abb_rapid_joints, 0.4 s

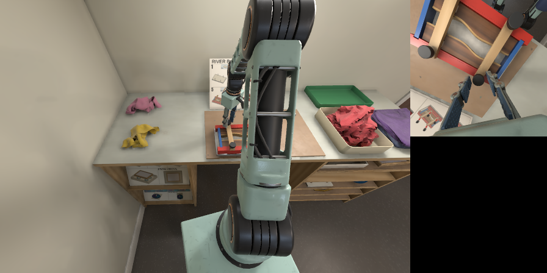R joints 16 36 0 97 0 47 -49, 528 -144 94, 0 -1 -100, -55 84 -1, 44. Torso joints 379. Base. Camera -6 117 670, 62 -15 -77, -24 -97 0
MoveAbsJ [15.8,35.5,-0.2,97.2,-0.2,47.0,-49.1], vmax, fine, tool0;
g_MoveTo 44.3;
Set_torso [378.5];
Set_base [0.0,0.0,0.0];

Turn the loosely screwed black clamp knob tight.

MoveAbsJ [24.3,36.1,11.2,97.0,-9.4,47.8,-89.3], vmax, fine, tool0;
g_MoveTo 19.3;
Set_base [0.0,0.1,0.0];
